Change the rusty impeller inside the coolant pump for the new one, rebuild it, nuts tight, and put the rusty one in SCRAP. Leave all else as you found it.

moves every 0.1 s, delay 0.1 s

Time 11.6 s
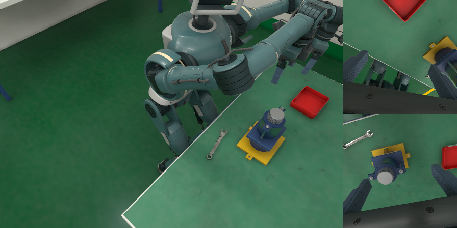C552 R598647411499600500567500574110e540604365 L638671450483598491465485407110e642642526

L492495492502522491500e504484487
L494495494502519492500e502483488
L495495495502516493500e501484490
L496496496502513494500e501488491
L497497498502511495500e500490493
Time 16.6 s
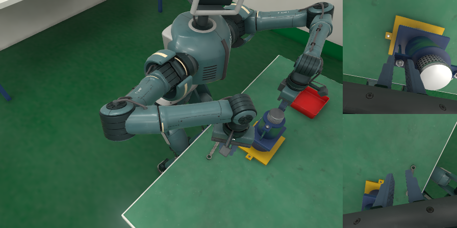C552 R545671348500600500403500523021e469620342 L607681400500600500433500425021e641625466

L500500500500500500479
hold
hold
hold
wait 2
L500500500500477500500e498492501
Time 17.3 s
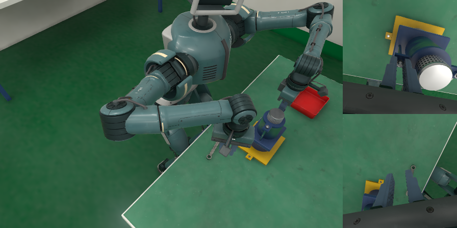C552 R545671348500600500403500523021e469620342 L607681400500600500433500425012e641625466

L500500500500453500500
L500500500500441500500e496487502
L500500500501442500500
L500500500501441500500e494487501
L500500500501441500500
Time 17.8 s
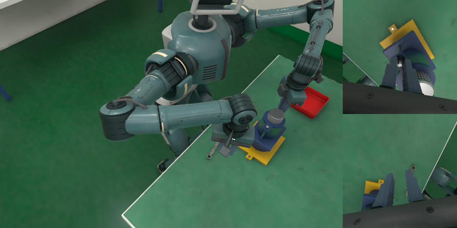C552 R545672348500600500403500523021e469620342 L607681399500600500521500402012e639620467

L500500500501441500500e494486501
L500500501501441501500
L500500501501441501500e493486501
L500500501501441501500
L500500501501441500500e491485500
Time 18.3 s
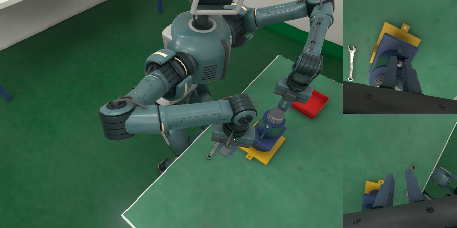C552 R545672348500600500403500523021e469620342 L607681399500600500595500469012e636613468

L499500501501441500500
L499500501501442500500e489484500
L499500501501441500500
L499500501501441501500e487483499
L499500501501441501500
